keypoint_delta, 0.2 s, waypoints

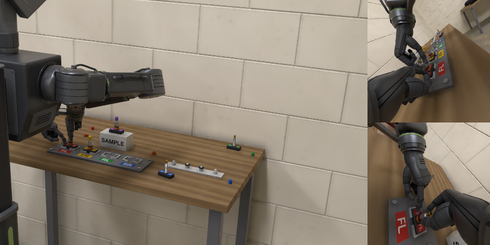R -403 651 1717, 0 100 0, -35 0 94, 3, tips 12 28 105, 14 49 106, 5 38 58, -8 35 52, -18 34 47. L -477 690 1732, 22 97 1, -97 23 -6, 0, tips 28 -66 79, 24 -92 102, 4 -34 54, -8 -32 50, -18 -32 46. Base. Camera 1567, 2 31 95, 100 -5 0

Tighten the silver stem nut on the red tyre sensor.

R500499500502500493497501507t498495499i501505499m500500499r500500500l500500499 L501503501496501499496501499t500498499i500507502m500500500r500500500l500500500 B500500500
